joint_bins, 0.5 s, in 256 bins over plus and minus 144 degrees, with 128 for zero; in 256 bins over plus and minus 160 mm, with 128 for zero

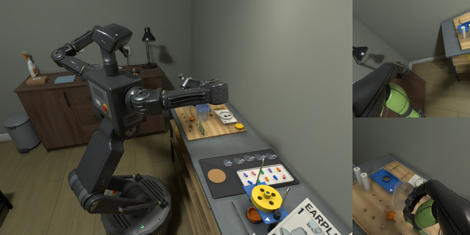R joints 103 47 -111 124 48 -63 112, 481 -119 182, 9 33 -94, 97 -26 0, 14, tips 15 31 124, 24 59 125, 7 61 125, -10 43 56, -22 41 51. L joints 62 114 -34 111 109 -76 7, 314 483 385, 0 0 -100, -100 0 0, 96, tips 15 12 123, 21 -106 124, 4 -106 125, -13 -107 122, -28 -104 102. Torso joints 391. Base. Camera -376 -891 815, 56 62 -55, 73 -68 -3

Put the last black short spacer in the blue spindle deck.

134 150 126 133 136 133 109 1 128 125 130 128 130 129 128 130 129 128 128 128 128 128 128 128 128 128 128 128 128 128 255 128 128 128 128 128 128 128 128 128 128 128 128 128 128 128 128 128 128 128
